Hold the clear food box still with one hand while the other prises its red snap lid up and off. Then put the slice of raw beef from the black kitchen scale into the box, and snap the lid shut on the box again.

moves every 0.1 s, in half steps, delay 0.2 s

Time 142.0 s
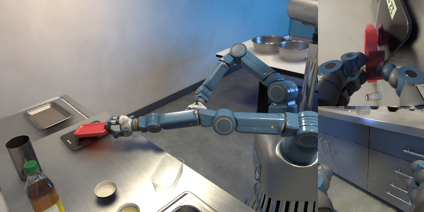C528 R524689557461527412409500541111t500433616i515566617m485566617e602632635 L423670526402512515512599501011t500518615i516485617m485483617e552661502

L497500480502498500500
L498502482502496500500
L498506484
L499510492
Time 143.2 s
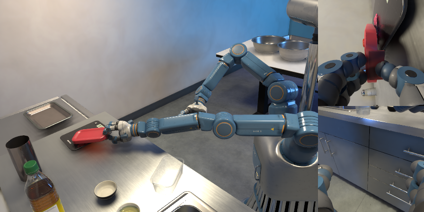C528 R524689557461527412409500541111t500433616i515566617m485566617e602632635 L422674520402513513513599503011t500518615i516485617m485483617e551663500

hold
L503502492502498500500
L508502499i499509495m499508496
L511498509500500500500
L514498512
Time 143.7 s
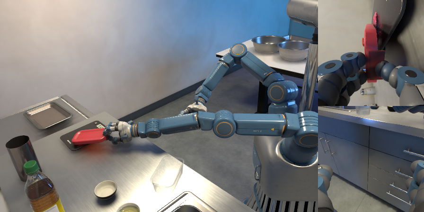C528 R524689557461527412409500541111t500433616i515566617m485566617e602632635 L422674519402513512513599504011t500518615i516485617m485483617e552659499

L516498510e504462487
L515498508e504468483
L515498506e505472491
L513500506500502500500e506476497
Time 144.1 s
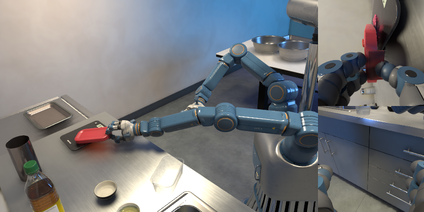C528 R524689557461527412409500541111t500433616i515566617m485566617e602632635 L425674521402513512513599504011t500518615i515484617m485483617e553651497

L513498506e506478497
L513498504e504482497
L508498503e504488499
Le500496500
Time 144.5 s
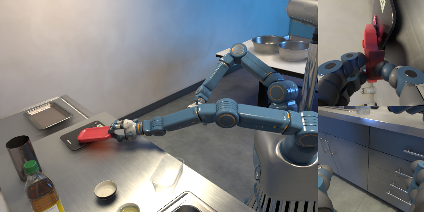C528 R524689557461527412409500541111t500433616i515566617m485566617e602632635 L428674522402513513513599503011t500518615i515484617m485483617e554646497

hold
hold
hold
hold
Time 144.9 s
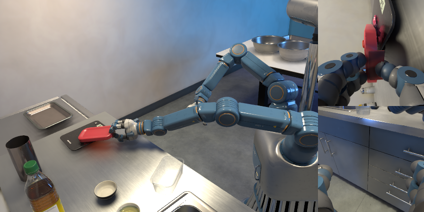C528 R524689557461527412409500541111t500433616i515566617m485566617e602632635 L428674523402513513513599503011t500518615i515484617m485483617e554645497

L492498503
L483496506
L477496507500502500500
L479496509
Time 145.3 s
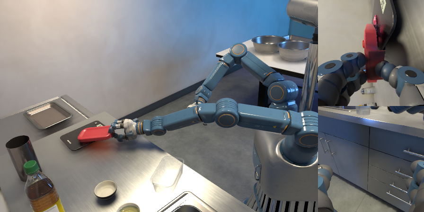C528 R524689557461527412409500541111t500433616i515566617m485566617e602632635 L426674523402513513513599504011t500518615i515484617m485483617e553649498

L487498508500502500500
L495496525500504500500
Re500500500 L502498532500504502500e500534518
L506500527e502518516
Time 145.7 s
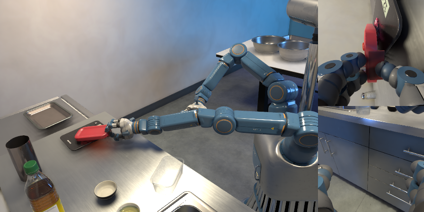C528 R524689557461527412409500541111t500433616i515566617m485566617e602631636 L423673526402513515514599503011t500518615i515484617m485483617e552660502

L505512505500500498500e502492500
L508494503500500500500
L515498506
L516500510500502500500
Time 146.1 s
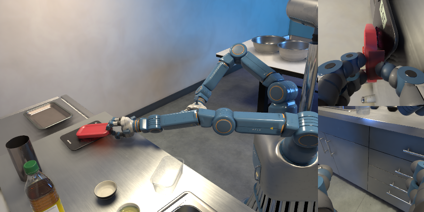C528 R524689557461527412409500541111t500433616i515566617m485566617e602631635 L424674529402513516514599503011t500518615i515484617m485483617e553658503

L512498502
L514498496
L518500496
L522500495
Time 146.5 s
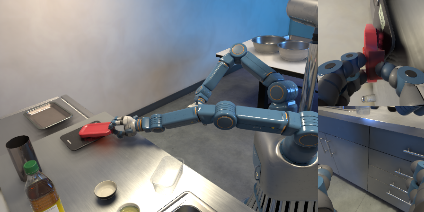C528 R524689557461527412409500541111t500433616i515566617m485566617e602632635 L427674530402513517514599503011t500518615i515484617m485483617e553650500

L523498495
L523498495
L523498495
L525498494
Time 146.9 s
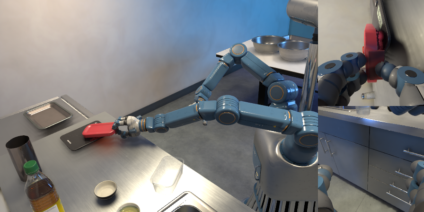C528 R524689557461527412409500541111t500433616i515566617m485566617e602632635 L432674529402513517514599503011t500518615i515484617m485483617e555642496

L525498494e507474479
L525500494
L525500494
L523498495
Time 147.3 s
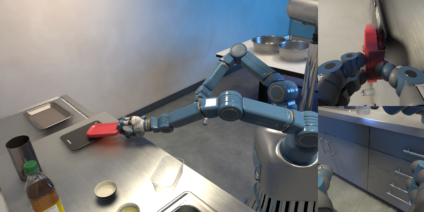C528 R524689557461527412409500541111t500433616i515566617m485566617e602632635 L438674528402513517514599503011t500518615i515484617m485483617e557635492

L524498497
L525498494
L525498494
L525498494
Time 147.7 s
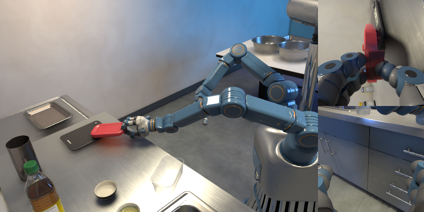C528 R524689557461527412409500541111t500433616i515566617m485566617e602632635 L444674527402513517514599503011t500518615i515484617m485483617e559630490

L522500497
L518500498
L512498496
L504498497
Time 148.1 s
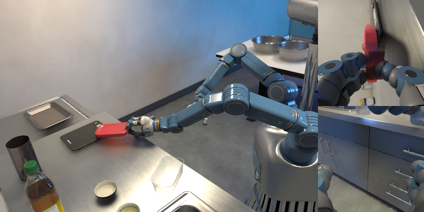C528 R524689557461527412409500541111t500433616i515566617m485566617e602632635 L448674526402513517514599503011t500518615i515484617m485483617e561626488

hold
hold
L508500497
L515498494
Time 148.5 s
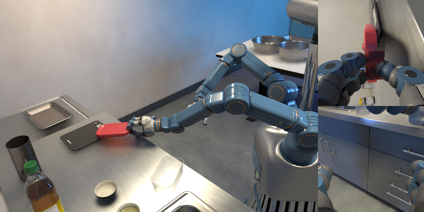C528 R524689557461527412409500541111t500433616i515566617m485566617e602632635 L449674526402513517514599503011t500518615i515484617m485483617e561626488

L517498494
L515498494
L515498494
L517498494
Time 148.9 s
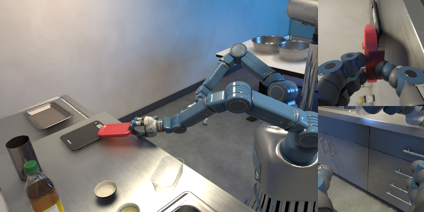C528 R524689557461527412409500541111t500433616i515566617m485566617e602632635 L452674525402513517514599503011t500518615i515484617m485483617e562624486

L517498494
L515500494
L515500494500502500500
L517498494
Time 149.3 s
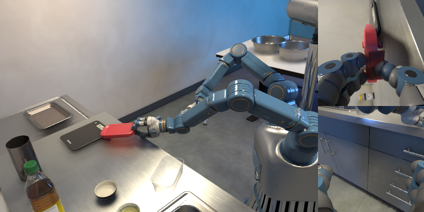C528 R524689557461527412409500541111t500433616i515566617m485566617e602632635 L456674523402513517514599503011t500518615i515484617m485483617e564621484

L517498494
L515500494
L515498494
L515498494
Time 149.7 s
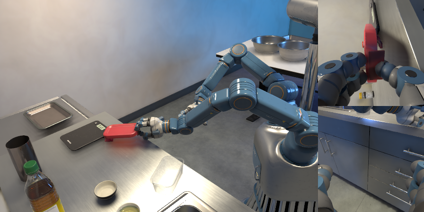C528 R524689557461527412409500541111t500433616i515566617m485566617e602632635 L459674522402513518514599503011t500518615i515484617m485483617e565619482

L513500494500500498500
L511500494
L511498494
L511498494
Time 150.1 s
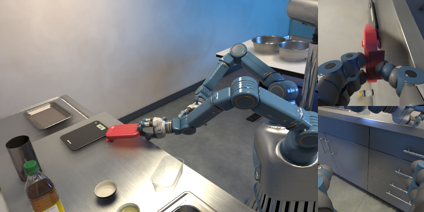C528 R524689557461527412409500541111t500433616i515566617m485566617e602632635 L462674521403514518515599503011t500518615i515484617m485483617e567617481

hold
hold
hold
L497492494500502498500
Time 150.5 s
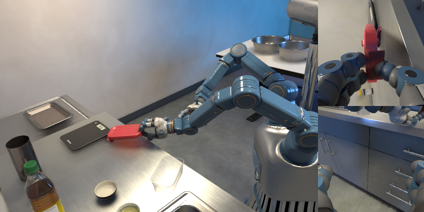C528 R524689557461527412409500541111t500433616i515566617m485566617e602632635 L463674520403514518515599503011t500518615i515484617m485483617e567616480

L492486485497506496500
L491484481497508496500
L491484481499508494500
L488488484499508494500
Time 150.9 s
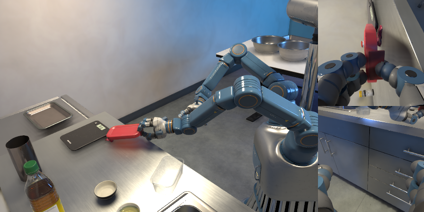C528 R524689557461527412409500541111t500433616i515566617m485566617e602632635 L462672518404517521517599501011t500518615i515484617m485483617e568615477

L484490484497508496500
L481494482497508496500
L480494485499510496500
L480496485499510496500
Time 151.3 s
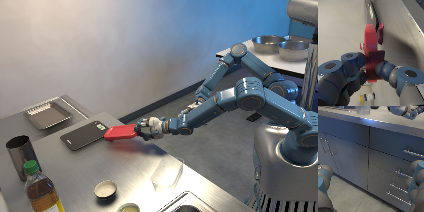C528 R524689557461527412409500541111t500433616i515566617m485566617e602632635 L458670514406521527521598498011t500518615i515484617m485483617e569616473

L481496482499508496500
L488504488500506498500
L495512495
L500516498
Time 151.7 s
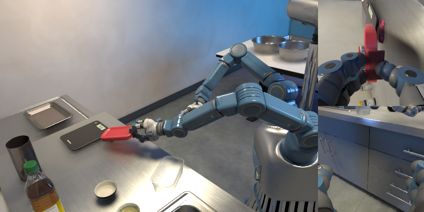C528 R524689557461527412409500541111t500433616i515566617m485566617e602632635 L454670511408523532523597496011t500518615i515484617m485483617e567619468

L502514500
L504512499
L508510499
L512506500
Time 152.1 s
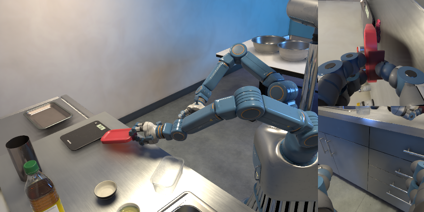C528 R524689557461527412409500541111t500433616i515566617m485566617e602632635 L454673510408523532523597496011t500518615i515484617m485483617e566621467

L514500498
L516498498
L516498496
L516500498
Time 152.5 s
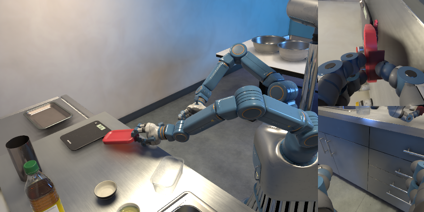C528 R524689557461527412409500541111t500433616i515566617m485566617e602632635 L457674510408523532523597496011t500518615i515484617m485483617e567620466

L516500498
L516498498
L514498498
hold
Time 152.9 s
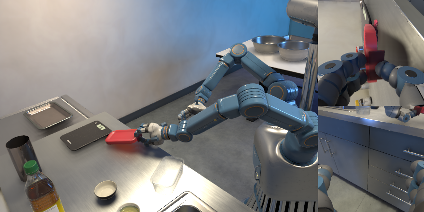C528 R524689557461527412409500541111t500433616i515566617m485566617e602632635 L461674509408523532523597496011t500518615i515484617m485483617e569617466

hold
hold
L501494504500502498500
L499490508
L496490513500502500500
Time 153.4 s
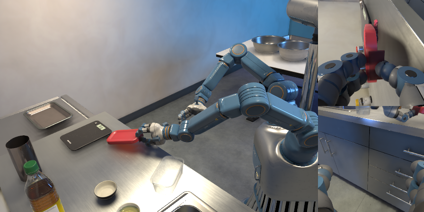C528 R524689557461527412409500541111t500433616i515566617m485566617e602632635 L461674509408524533524597496011t500518615i515484617m485483617e569617465

L494496517500504502500
L494500517500504502500
L498504512500504500500
L503506506
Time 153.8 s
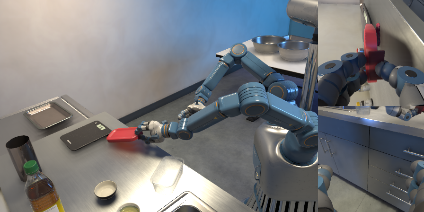C528 R524689557461527412409500541111t500433616i515566617m485566617e602632635 L460673512409524535524597496011t500518615i515484617m485483617e568618466

L508506497
L515504494
L521500491
L523500489
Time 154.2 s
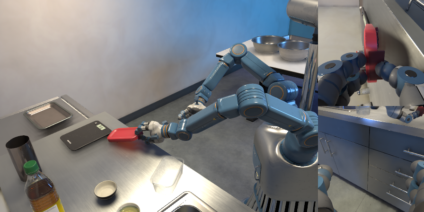C528 R524689557461527412409500541111t500433616i515566617m485566617e602632635 L461674513410524536524597495011t500518615i515484617m485483617e569618466

L520500487
L520498487
L523498489
L523498491
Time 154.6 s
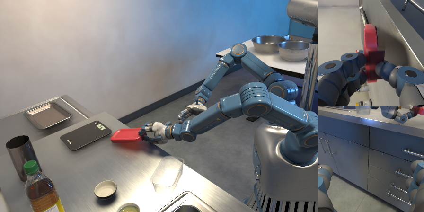C528 R524689557461527412409500541111t500433616i515566617m485566617e602632635 L466674511410524536524597495011t500518615i515484617m485483617e571615463

L523500489500502500500
L520500487
L521498489
L523498491
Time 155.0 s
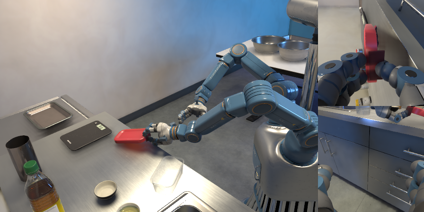C528 R524689557461527412409500541111t500433616i515566617m485566617e602632635 L471674508410524537524597495011t500518615i515484617m485483617e574613461

L523498489
L521500489
L521500489
L519498489
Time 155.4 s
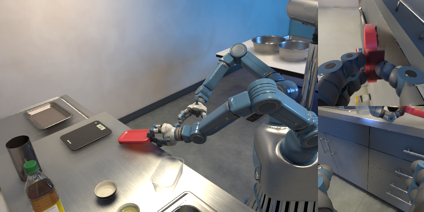C528 R524689557461527412409500541111t500433616i515566617m485566617e602632635 L476674506410524537524597495011t500518615i515484617m485483617e577611459

L517498492500502500500
L511500494
hold
hold
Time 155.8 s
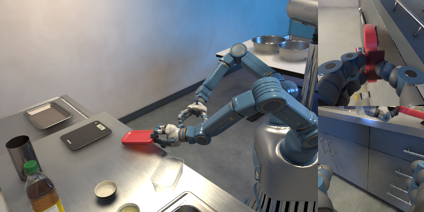C528 R524689557461527412409500541111t500433616i515566617m485566617e602632635 L479674504410524537524597495011t500518615i515484617m485483617e580609457

L498490502
L498482502
L500478500
L502478500500498502500
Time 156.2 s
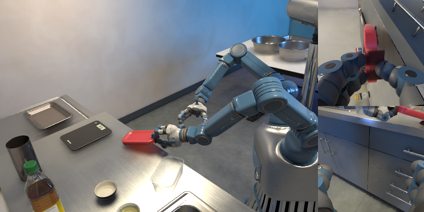C528 R524689557461527412409500541111t500433616i515566617m485566617e602632635 L479673504410524538524597495011t500518615i515484617m485483617e580609457

L507482495499492504500
L519488489499486508500
L530496484500478512500
L539502476500472516500
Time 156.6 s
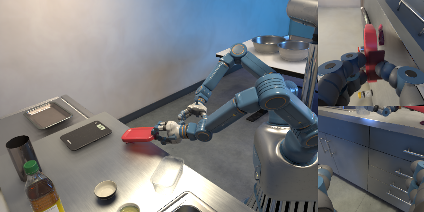C528 R524689557461527412409500541111t500433616i515566617m485566617e602632635 L480669503408522534522598495011t500518615i515484617m485483617e583606459

L543506474499468518500
L543508474499468518500
L543508474499468518500
L541508474498470516500
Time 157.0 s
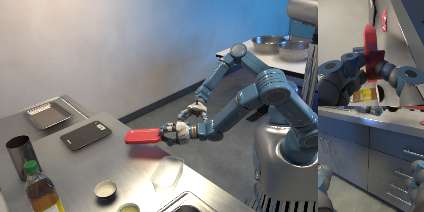C528 R524689557461527412409500541111t500433616i515566617m485566617e602632635 L489669498401510513510599498011t500518615i515484617m485483617e583604463

L535516479498474514500
L526526486500480512500
L515534492
L506536497500496502500
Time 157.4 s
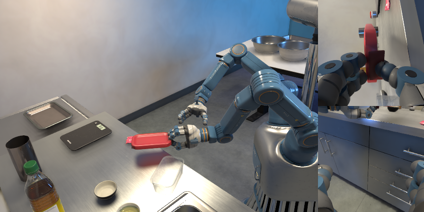C528 R524689557461527412409500541111t500433616i515566617m485566617e602632635 L498673493400499492499600498011t500518615i515484617m485483617e577608467

L502538498
L500536500
L500528500
L500520500
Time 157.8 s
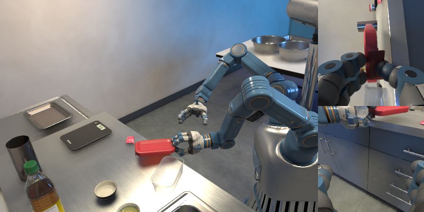C528 R524689557461527412409500541111t500433616i515566617m485566617e602632635 L499681492401497489497600498011t500518615i515484617m485483617e571614468

L500516500
L500512500
L500506500
Lt500492496m499509495
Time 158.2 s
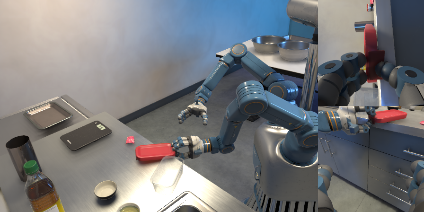C528 R524689557461527412409500541111t500433616i515566617m485566617e602632635 L499685492401497489497600498011t500518615i515484617m485483617e568617469

hold
hold
Lt500496498i500505498m500505498
Lt500499500i500501500m501500500
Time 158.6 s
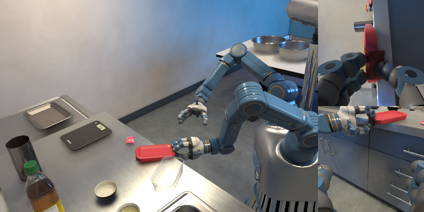C528 R524689557461527412409500541111t500433616i515566617m485566617e602632635 L499686492401497489497600498011t500518615i515484617m485484617e568618469

L502500500t500501500i500499500m500499500
Lt500501500i500498500m500498500
Lt500502499i500498499m500498499
Lt500503499i500497499m500497499
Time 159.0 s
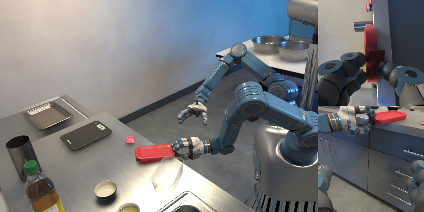C528 R524689557461527412409500541111t500433616i515566617m485566617e602632635 L499686492401497489497600498014t500519616i515483618m485482617e568618469

Lt500510500i500490500m500491500
Lt500514500i500486500m500486501
Lt500518500i500485500m500482501
Lt500515500i500484500m500484500
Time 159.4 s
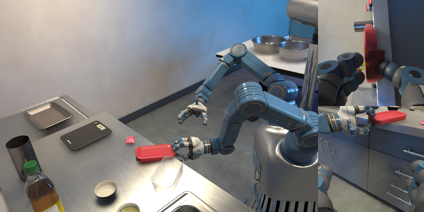C528 R524689557461527412409500541111t500433616i515566617m485566617e602632635 L499686492401497489497600498028t500527616i515476617m485476617e568618469

Li500487500m500489500
hold
hold
Li500498500
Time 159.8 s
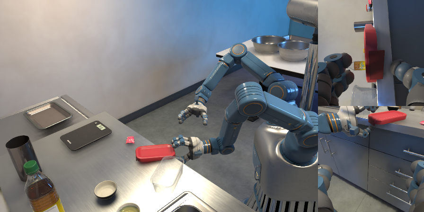C528 R524689557461527412409500541111t500433616i515566617m485566617e602632635 L499686492401497489497600498057t500541616i515461618m485461617e568618469

hold
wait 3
L508498501
L521498503
L533500504
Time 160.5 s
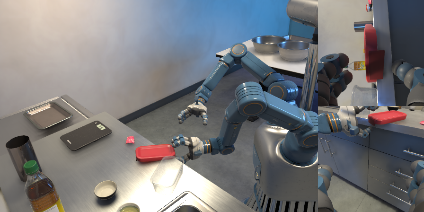C528 R524689557461527412409500541111t500433616i515566617m485566617e602632635 L499686492401497489497600498059t500541616i515460617m485460617e568617469

L539500505
L537500505e499500496
L531498504
L522500501
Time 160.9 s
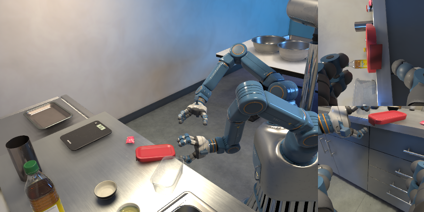C528 R524689557461527412409500541111t500433616i515566617m485566617e602632635 L507686494401497489497600498059t500542616i515460617m485460617e568617469

hold
hold
hold
hold
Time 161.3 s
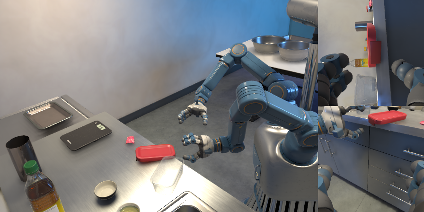C528 R524689557461527412409500541111t500433616i515566617m485566617e602632635 L510686494401497489497600498059t500542616i515460617m485460617e568617469

Lm500499500
Lt500505502i500495501m500495501
Lt500515504i500487503m500485503
Lt500523502i500479502m500478502
Lt500524499i500475499m500477500
Lm500481497
Li500488497
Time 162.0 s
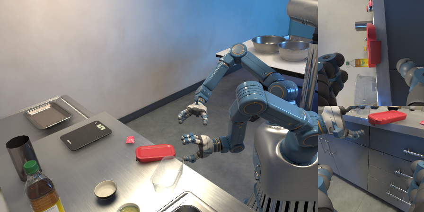C528 R524689557461527412409500541111t500433616i515566617m485566617e602632635 L510686494401497489497600498089t500557619i515446620m485445620e568617469

Lt500505498i500494498
hold
L500498500
R500492500 L500492500
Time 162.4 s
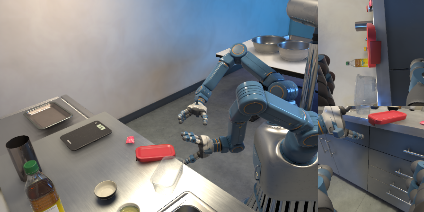C528 R524689557461527412409500541111t500433616i515566617m485566617e602632635 L510686494401497489497600498115t500571616i515430618m485430617e568617469

R500482500e500482500 L502482500e500482500
R502470500e500470502 L502470500e496470501
R502460500e500460500 L500460500e498462500
R500452500e502454498 L500452500e504454499
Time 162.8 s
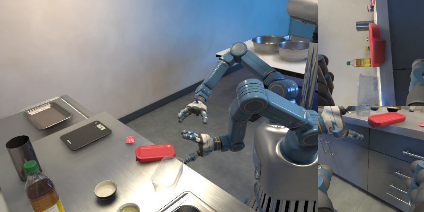C528 R524685557461527412409500541111t500433616i515566617m485566617e602628635 L510682494401497489497600498115t500572616i515430617m485430617e569613469

R500448500e504452497 L502448500e506450499
R502452500e502454498 L502452500e504454499
R500458500e502458500 L500458500e500460500
R500460500e500460500 L500460500e500460500
